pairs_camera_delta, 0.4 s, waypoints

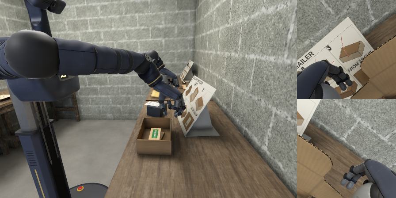R 87 54 620, 3 93 36, 99 1 -12, 26, tips 15 27 124, 24 67 126, 6 67 125, -10 40 67, -22 39 60. L 127 -49 929, 2 96 27, -99 -1 12, 26, tips 15 -27 124, 24 -68 125, 6 -67 125, -10 -40 66, -21 -39 59. Base. Camera 475, -4 -95 -31

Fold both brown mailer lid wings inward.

R: position x=+3 y=+24 z=+20 rotation rx=+0.0 ry=+0.1 rz=+0.0 grip=-11 thumb thumb_x=+0 thumb_y=+5 thumb_z=+1 index index_x=+0 index_y=-9 index_z=+0 middle middle_x=+0 middle_y=-7 middle_z=+0 ring ring_x=+0 ring_y=+0 ring_z=+0 little little_x=+0 little_y=+0 little_z=+0 | L: position x=-1 y=+32 z=-2 grip=-13 thumb thumb_x=+0 thumb_y=-7 thumb_z=+0 index index_x=+0 index_y=+7 index_z=+0 middle middle_x=+0 middle_y=+7 middle_z=+0 ring ring_x=+0 ring_y=+0 ring_z=+0 little little_x=+0 little_y=+0 little_z=+0 | base forward=+0 left=+0 turn_left=+0.0
